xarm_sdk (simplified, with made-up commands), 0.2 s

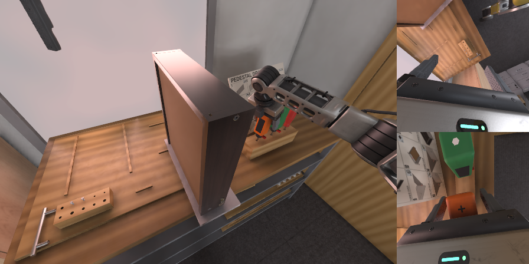R 576 -322 173, 21 -37 -90, -87 -49 0, 77. L 360 220 490, 2 3 -100, -88 48 0, 110. Base. Camera 124 -8 540, 75 -8 -66, -10 -99 0
right.set_servo_cartesian([576.2, -321.6, 173.4, 179.9, -25.2, -60.5])
right.set_gripper_position(593)
left.set_servo_cartesian([359.8, 220.0, 489.9, -179.8, 2.4, -118.7])
left.set_gripper_position(849)
base.move(0.0, 0.0, 0.0)

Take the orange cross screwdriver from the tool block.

right.set_servo_cartesian([576.1, -321.5, 170.5, 179.9, -25.2, -60.5])
left.set_servo_cartesian([359.7, 220.0, 489.9, -179.8, 2.4, -118.8])
